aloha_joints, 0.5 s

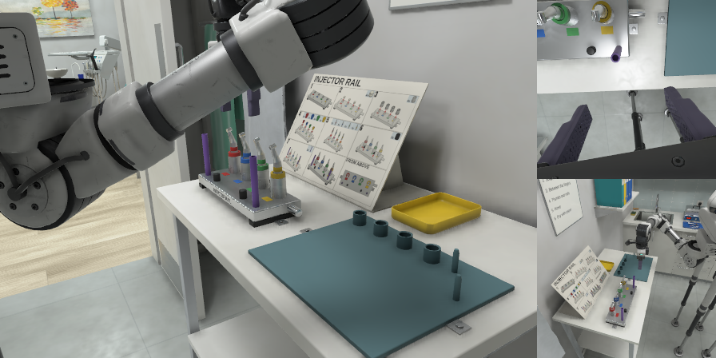R joints 45 115 -66 113 -58 99 74, 601 133 244, 1 0 -100, 4 -100 0, 79. Torso joints 612. Base. Camera 155 -544 370, 57 76 -32, 79 -61 -5
[0.785, 2.011, -1.161, 1.981, -1.004, 1.732, 1.291, 0.72, 0.612, 0.000, 0.000, 0.000]

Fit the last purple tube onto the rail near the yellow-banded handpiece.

[0.865, 2.038, -1.034, 2.042, -0.902, 1.778, 1.335, 0.82, 0.611, 0.000, 0.000, 0.000]
